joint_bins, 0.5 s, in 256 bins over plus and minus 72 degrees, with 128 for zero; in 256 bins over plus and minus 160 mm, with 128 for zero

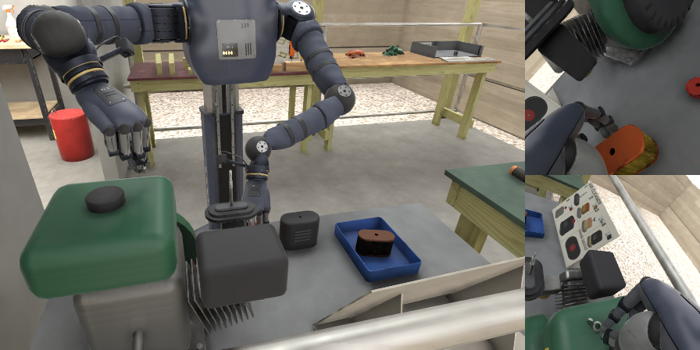R joints 93 56 -90 73 106 -59 -25, 644 -343 367, 0 0 -100, 79 61 0, 0, tips 15 38 124, 16 52 125, 7 45 64, -10 43 57, -21 42 52. L joints 53 9 -96 82 19 -57 69, 493 -88 51, 0 1 -100, -91 42 0, 58, tips 15 -10 125, 24 -83 125, 7 -83 125, -10 -40 66, -22 -39 60. Torso joints 755. Base. Camera 1202 -332 633, -82 32 -48, 36 93 2

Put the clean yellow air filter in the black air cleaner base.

128 128 128 128 128 128 128 0 128 128 128 128 128 128 128 128 128 128 128 128 128 128 128 128 128 128 128 128 128 128 100 128 118 128 128 138 128 128 137 128 128 128 128 128 128 128 128 128 128 128
